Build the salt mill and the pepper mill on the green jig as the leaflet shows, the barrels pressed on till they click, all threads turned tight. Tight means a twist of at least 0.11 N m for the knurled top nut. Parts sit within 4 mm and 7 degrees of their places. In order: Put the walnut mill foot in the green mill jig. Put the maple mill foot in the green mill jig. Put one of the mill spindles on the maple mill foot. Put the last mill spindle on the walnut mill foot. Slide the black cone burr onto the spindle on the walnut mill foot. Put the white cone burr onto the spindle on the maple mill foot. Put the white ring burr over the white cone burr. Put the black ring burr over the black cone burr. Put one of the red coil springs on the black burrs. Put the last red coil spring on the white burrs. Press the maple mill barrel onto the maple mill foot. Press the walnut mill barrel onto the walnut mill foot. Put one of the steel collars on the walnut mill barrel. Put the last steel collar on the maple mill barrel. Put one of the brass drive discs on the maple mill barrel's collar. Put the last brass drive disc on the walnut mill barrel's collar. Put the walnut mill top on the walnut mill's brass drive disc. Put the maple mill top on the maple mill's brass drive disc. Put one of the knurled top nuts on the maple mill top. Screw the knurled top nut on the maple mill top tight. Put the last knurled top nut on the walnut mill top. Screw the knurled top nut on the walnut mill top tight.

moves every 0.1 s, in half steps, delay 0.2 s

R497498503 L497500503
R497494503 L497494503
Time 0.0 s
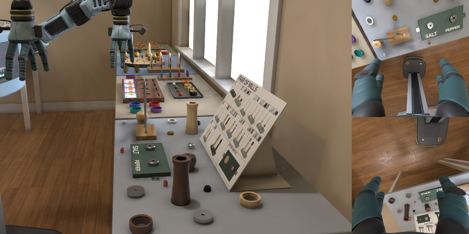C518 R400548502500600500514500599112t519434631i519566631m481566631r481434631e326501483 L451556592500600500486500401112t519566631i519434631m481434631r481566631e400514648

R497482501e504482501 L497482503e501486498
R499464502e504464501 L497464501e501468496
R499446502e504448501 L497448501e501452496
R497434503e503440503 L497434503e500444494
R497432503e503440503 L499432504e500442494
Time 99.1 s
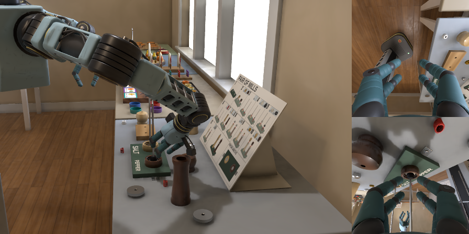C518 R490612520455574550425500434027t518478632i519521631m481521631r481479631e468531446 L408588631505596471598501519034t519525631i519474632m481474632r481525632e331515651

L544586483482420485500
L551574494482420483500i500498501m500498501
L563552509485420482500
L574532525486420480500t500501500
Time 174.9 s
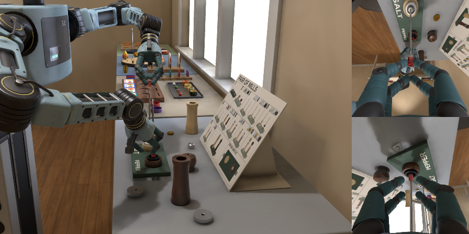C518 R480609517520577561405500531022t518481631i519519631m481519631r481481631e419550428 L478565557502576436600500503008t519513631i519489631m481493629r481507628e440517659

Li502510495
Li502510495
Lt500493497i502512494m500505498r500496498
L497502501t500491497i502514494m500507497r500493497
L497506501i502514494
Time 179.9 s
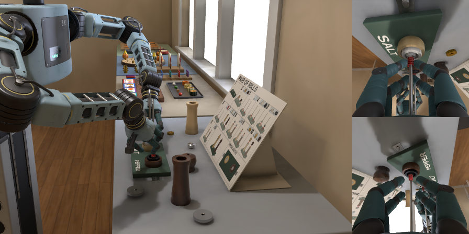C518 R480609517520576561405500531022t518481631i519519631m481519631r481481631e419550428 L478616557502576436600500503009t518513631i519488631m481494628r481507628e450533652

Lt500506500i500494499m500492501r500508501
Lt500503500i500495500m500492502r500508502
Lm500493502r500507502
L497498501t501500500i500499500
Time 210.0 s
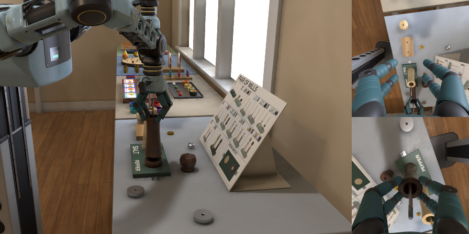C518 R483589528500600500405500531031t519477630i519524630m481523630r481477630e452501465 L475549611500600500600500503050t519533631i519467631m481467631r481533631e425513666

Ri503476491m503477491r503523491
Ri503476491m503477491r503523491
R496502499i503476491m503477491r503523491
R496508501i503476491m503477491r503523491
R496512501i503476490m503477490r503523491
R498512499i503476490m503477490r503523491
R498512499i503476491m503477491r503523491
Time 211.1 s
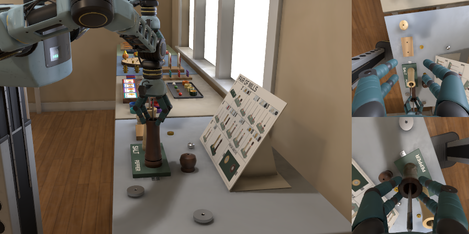C518 R483591528500600500405500531031t519477630i519523630m481523630r481477630e453502466 L475549611500600500600500503050t519533631i519467631m481467631r481533631e425513666

Ri503476491m503477491r503523491
Ri503476491m503477491r503523491
Ri503476491m503477491r503523491
Rt499523491i503463481m503465481r503536481
Rt499528487i503458474m503459475r503542475
R497504497i503457474m503458474r503542474
R497508497i503458473m503459474r503542474
R497514497i503458473m503459474r503542474
R499520497i503458474m503459475r503542475
R499524497i503458474m503459475r503542475
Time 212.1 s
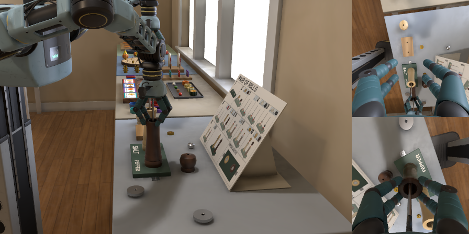C518 R483592528500600500405500531029t519478630i519522630m481522630r481478630e453503466 L474549611500600500600500503050t519533631i519467631m481467631r481533631e425513666

R498524499t499528487i500458475
R498520499
R499516497
R499508497
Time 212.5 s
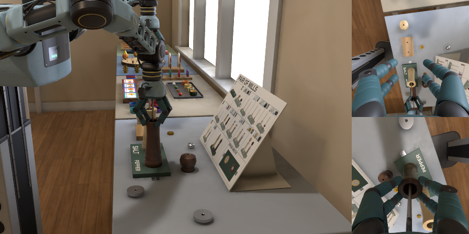C518 R483593528501600500405501531028t519478629i519522630m481521630r481478630e453503466 L474549611500600500600500503050t519533631i519467631m481467631r481533631e425513666

R497500497
R497498497
hold
R496498499
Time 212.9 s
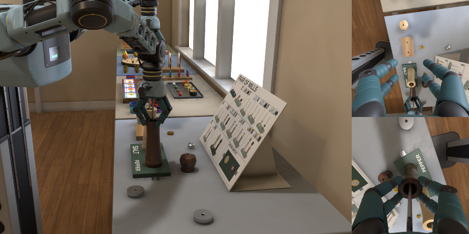C518 R483592528500600500405500531028t520478629i519522630m481521630r481478630e453503466 L475549611500600500600500503050t519533631i519467631m481467631r481533631e425513666

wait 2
Rt499527488i500460477m500461477r500540477
Rt499513496i500479492m500479492r500522492
Rt500499500i500501500m500501500r500499500
Rt500498500i500502500m500502500r500498500
Rt500496500i500504500m500504500r500496500
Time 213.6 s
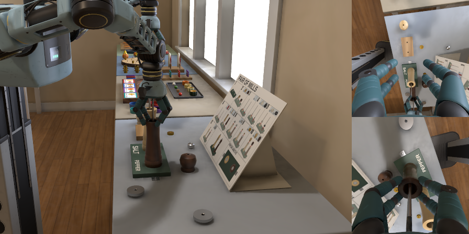C518 R483592528500600500405500531029t520478630i519523630m481522630r481477630e453503466 L475549611500600500600500503050t519533631i519467631m481467631r481533631e425513666

Rt499493500i500507500m500508500r500493500
Rt499491501i500508501m500509501r500492501
Rt499493501r500493501
Rt499497501i500503501m500503501r500497501
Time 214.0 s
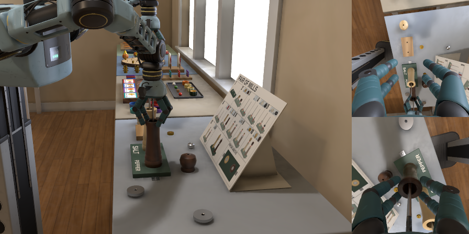C518 R483592528500600500405500531039t520472630i519528630m481527630r481473630e453503466 L475549611500600500600500503050t519533631i519467631m481467631r481533631e425513666

R499494497i500501500r500499500
R499484497t500501500
R499466497e492480497
R498448499
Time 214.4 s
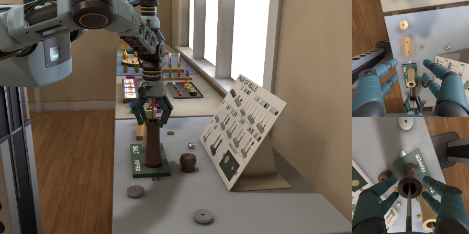C518 R483592528500600500405500531051t518466631i519533631m481533631r481467631e453503466 L475549611500600500600500503050t519533631i519467631m481467631r481533631e425513666

R496432499
R496424499
R497422497
R499422497
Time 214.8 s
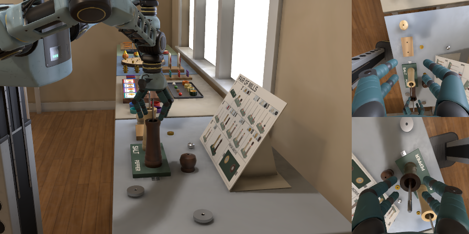C518 R483585528500600500405500531050t519467631i519533631m481533631r481467631e452499465 L475549611500600500600500503050t519533631i519467631m481467631r481533631e425513666

R499432497
R498446499
R496464499
hold
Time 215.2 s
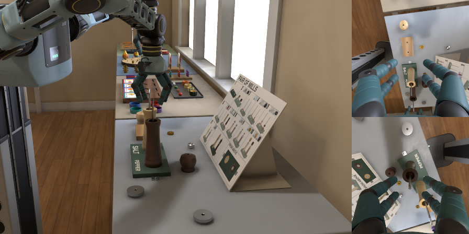C518 R483572528500600500405500531050t519467631i519533631m481533631r481467631e448493463 L475549611500600500600500503050t519533631i519467631m481467631r481533631e425513666

hold
hold
hold
R501498490t500499500i500501500m500501500r500499500
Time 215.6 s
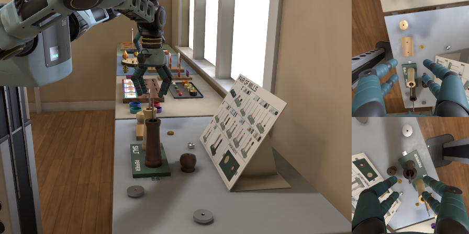C518 R483568528500600500405500531050t519467631i519533631m481533631r481467631e448493463 L475549611500600500600500503050t519533631i519467631m481467631r481533631e425513666

R508500477
R521500450
R534504425m500501500
R546516404
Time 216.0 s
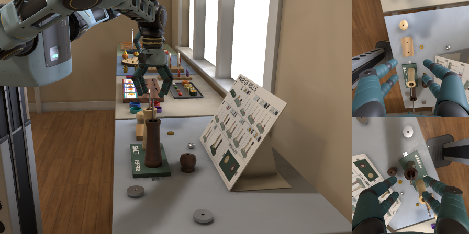C518 R484568525500600500405500531051t519466631i519534631m481533631r481466631e447493461 L475549611500600500600500503050t519533631i519467631m481467631r481533631e425513666

R550530392
R550550390
R548568392e494538462
R546580395
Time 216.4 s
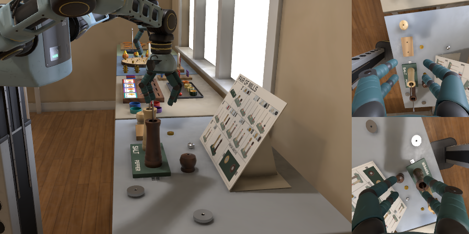C518 R491571511500600501405500531051t519466631i519534631m481534631r481466631e445496454 L475549611500600500600500503050t519533631i519467631m481467631r481533631e425513666

R546588397
R547590400
R545590399
R546590397
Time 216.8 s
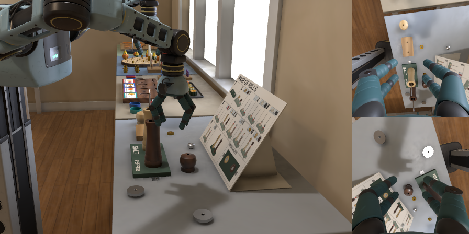C518 R500584495499600501405499531051t519466631i519534631m481534631r481466631e444503448 L475549611500600500600500503050t519533631i519467631m481467631r481533631e425513666

R548590398
R548588398e510572495
R548584396e512574502
R548580396e514574509
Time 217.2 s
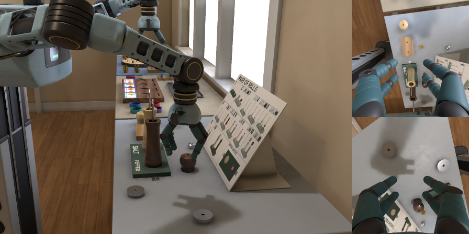C518 R508599479499600501405499531052t519466631i519534631m481534631r481466631e445512445 L475549611500600500600500503050t519533631i519467631m481467631r481533631e425513666

R546576397
R537570416
R528564438
R517550462
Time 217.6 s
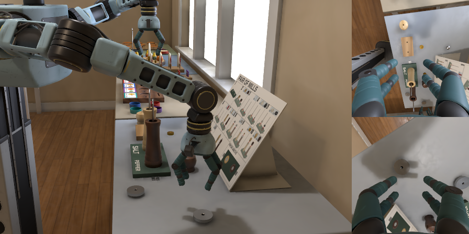C518 R517613460499600501405499531052t519466631i519534631m481534631r481466631e448527447 L475549611500600500600500503050t519533631i519467631m481467631r481533631e425513666

R508534482
hold
hold
hold
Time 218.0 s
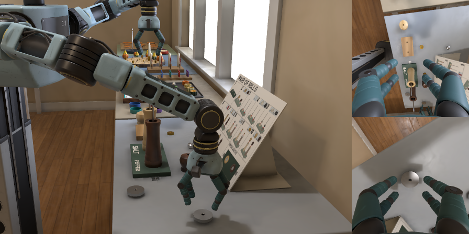C518 R519620455499600500405499531052t519466631i519534631m481534631r481466631e449532450 L475549611500600500600500503050t519533631i519467631m481467631r481533631e425513666

hold
R497506501
R497512501
R497522501
R497532501
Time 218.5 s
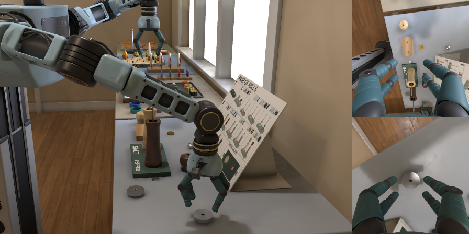C518 R519621455500600500405500531052t519466631i519534631m481534631r481466631e450533451 L475549611500600500600500503050t519533631i519467631m481467631r481533631e425513666

R497538501
R497540501
R498534499
R497524501
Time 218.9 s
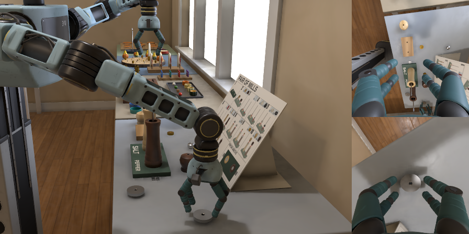C518 R519625456500600500405500531052t519466631i519534631m481534631r481466631e450536453 L475549611500600500600500503050t519533631i519467631m481467631r481533631e425513666

R497514501
R496506501
hold
hold
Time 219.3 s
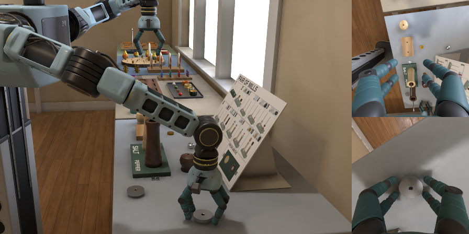C518 R519630456500600500405500531052t519466631i519534631m481534631r481466631e451540456 L475549611500600500600500503050t519533631i519467631m481467631r481533631e425513666

Rt500506500i500494500m500494500r500506500
Rt500501500i500498500m500498500r500502500
Rt500506500i500491499m500491499r500509499
Rt500505500i500495500m500495500r500505500
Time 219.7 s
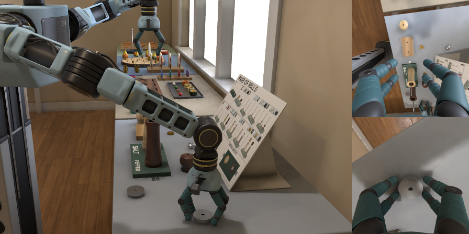C518 R519631456500600500405500531047t519469631i519532631m481532631r481468631e451540456 L475549611500600500600500503050t519533631i519467631m481467631r481533631e425513666

Ri500495500m500495500r500505500
Rt500505500i500496500m500496500r500504500
Rt500503499i500495499m500495499r500505499
Rt500506498i500489497m500489497r500511497
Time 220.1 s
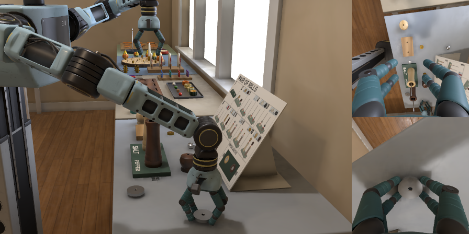C518 R519631456500600500405500531036t519474631i519526631m481526631r481474631e451540456 L475549611500600500600500503050t519533631i519467631m481467631r481533631e425513666

Rt500510497i500484495m500482495r500517495
Ri500484495m500483495
Rr500516495
R498494499t500509498
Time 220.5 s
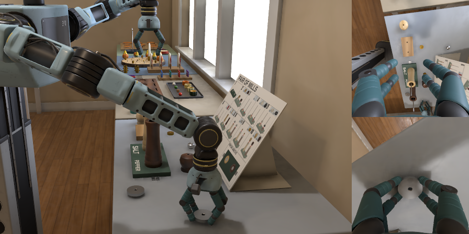C518 R519631456500600500405500531030t519476630i519523630m481523631r481476631e451540456 L475549611500600500600500503050t519533631i519467631m481467631r481533631e425513666

R497488501m500484495r500517495
R494474504t499510497i500484495r500517494
R490456511m500483494r500518494
R483434526
R477414543
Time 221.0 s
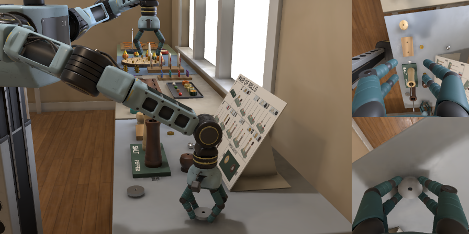C518 R519628456500600500405500531030t519477630i519523630m481523631r481477630e451539455 L475549611500600500600500503050t519533631i519467631m481467631r481533631e425513666

R468398557
R462390567
R460386573
R458386579e486424487
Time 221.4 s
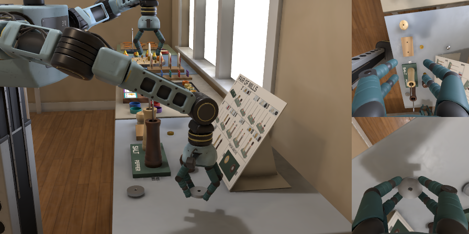C518 R516615463501600500405501531030t519477630i519523630m481523631r481477630e448528448 L475549611500600500600500503050t519533631i519467631m481467631r481533631e425513666

R455392582
R452400589
R448412596
R445420604
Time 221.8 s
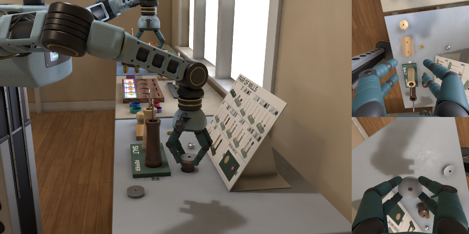C518 R508595478501600500405501531030t519477630i519523630m481523631r481477630e444513443 L475549611500600500600500503050t519533631i519467631m481467631r481533631e425513666

R444426608
R443430611
R442430613
R440432613
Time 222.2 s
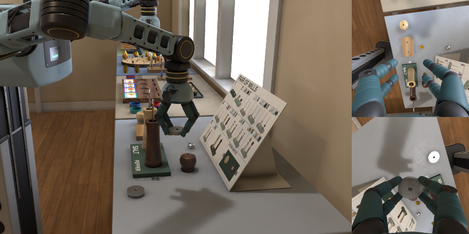C518 R500583495501600500405501531030t519477630i519523630m481523631r481477630e444506446 L475549611500600500600500503050t519533631i519467631m481467631r481533631e425513666

R440432613
R440434613e515456556
R444440608
R447452598
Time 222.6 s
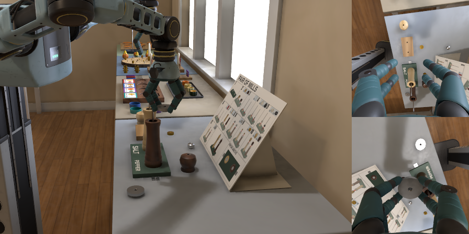C518 R491572513501600500405501531030t519477630i519523630m481523631r481477630e446499453 L475549611500600500600500503050t519533631i519467631m481467631r481533631e425513666

R459474575
R472496550
R485510526
R492514510
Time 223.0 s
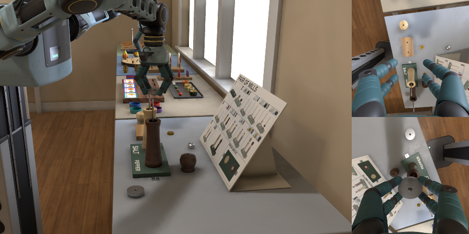C518 R484566526500600499405501531030t519477630i519523630m481523631r481477630e447495459 L474549611500600500600500503050t519533631i519467631m481467631r481533631e425513666

R495510502
hold
hold
hold
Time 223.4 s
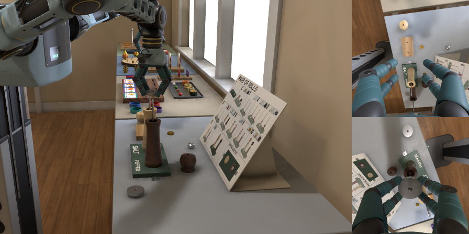C518 R483568528500600500405500531030t519477630i519523630m481523631r481477630e449495462 L475549611500600500600500503050t519533631i519467631m481467631r481533631e425513666

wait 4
R499498497
hold
hold
R497502497t500512497i500480493m500479492r500521492
R498506495i500479493m500478492r500522492
R498510495i500479492
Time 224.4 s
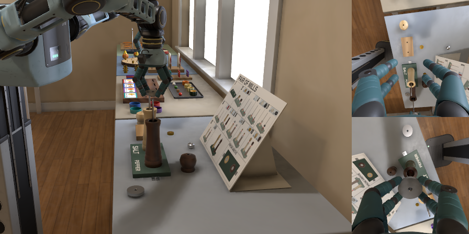C518 R483569528500600500405500531030t519477630i519523630m481523631r481477630e449495462 L475549611500600500600500503050t519533631i519467631m481467631r481533631e425513666

R497512497t499512496
R497512497
R496512499
R498512499
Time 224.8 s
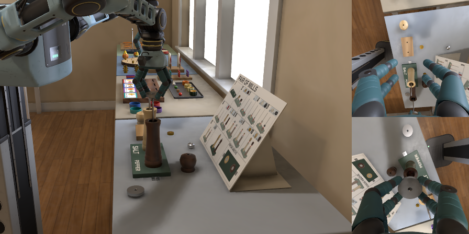C518 R483570528500600500405500531029t519477630i519522630m481523630r481477630e449496461 L475549611500600500600500503050t519533631i519467631m481467631r481533631e425513666

R498512499
R499510497
hold
hold
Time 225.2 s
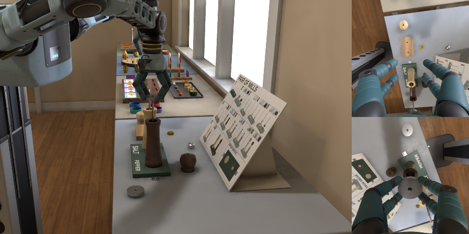C518 R483572528500600500405500531029t519477630i519522630m481523630r481477630e449497462 L475549611500600500600500503050t519533631i519467631m481467631r481533631e425513666

hold
hold
R496512499
R496530499
R496556499
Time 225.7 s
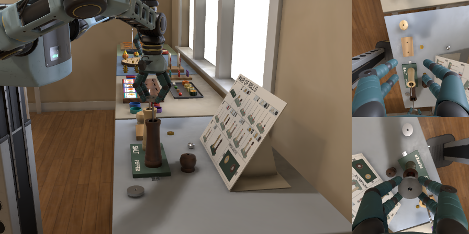C518 R483573528500600500405500531029t519477630i519522630m481523630r481477630e449497462 L475549611500600500600500503050t519533631i519467631m481467631r481533631e425513666

R496574499
R498574499
R496564499
R496544499
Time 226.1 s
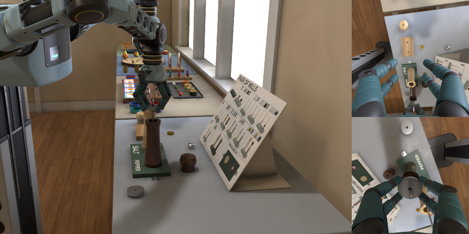C518 R483582528500600500405500531029t519477630i519522630m481523630r481477630e451500463 L475549611500600500600500503050t519533631i519467631m481467631r481533631e425513666

R497528497
R497514497
hold
hold
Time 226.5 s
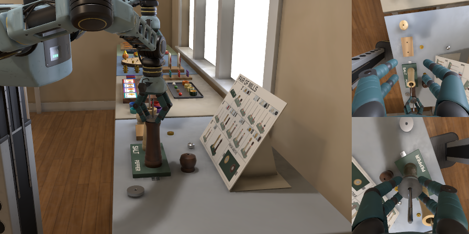C518 R483590528500600500405500531029t519477630i519522630m481523630r481477630e453504464 L475549611500600500600500503050t519533631i519467631m481467631r481533631e425513666

hold
Rt500509498i500484495m500483494r500517494
Rt500503500i500495499m500494499r500506499
Rt500499500i500501500m500501500r500499500
Rt500497500i500503500m500503500r500497500
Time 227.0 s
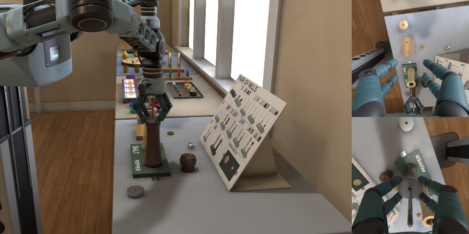C518 R483590528500600500405500531030t519477630i519522630m481523630r481477630e453505464 L475549611500600500600500503050t519533631i519467631m481467631r481533631e425513666

Rt500495500i500505500m500505500r500495500
Rt499493500i500508500m500508500r500493500
Rt499494500m500508500r500493500
Rt499497500m500504500r500496500
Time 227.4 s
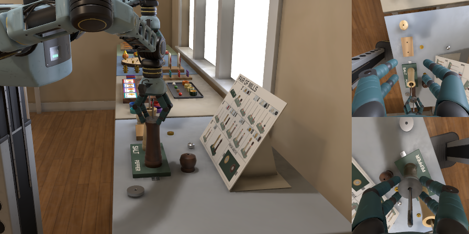C518 R483590528500600500405500531038t519472630i519527631m481527631r481473631e453505464 L475549611500600500600500503050t519533631i519467631m481467631r481533631e425513666

R498498499
R498490499
R498480499t500500501
R498460499i500500501
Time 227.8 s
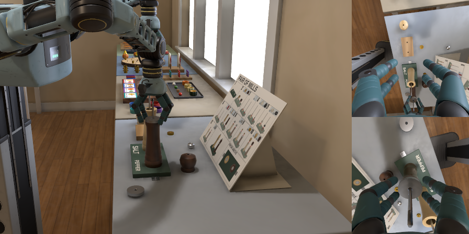C518 R483590528500600500405500531048t518468630i519532630m481532631r481468631e453504464 L475549611500600500600500503050t519533631i519467631m481467631r481533631e425513666

R498446499
R497434497
R497430497
R497428497e484466497
